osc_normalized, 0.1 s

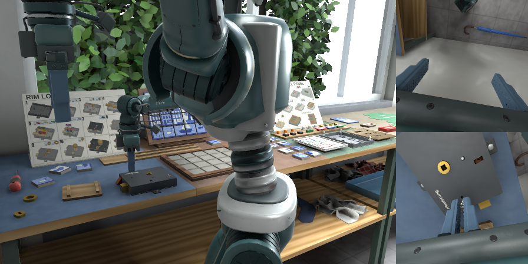R 374 -192 67, 1 -1 -100, -50 86 -1, 8. L 252 299 359, -1 -1 -100, -64 76 0, 110. Base. Camera -84 737 452, 24 -94 -25, -97 -25 2

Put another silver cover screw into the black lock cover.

[-0.001, 0.002, -0.005, -0.033, -0.026, 0.000, 1.00, 0.000, 0.000, 0.000, 0.000, 0.000, 0.000, -1.00, 0.000, 0.000, 0.000]
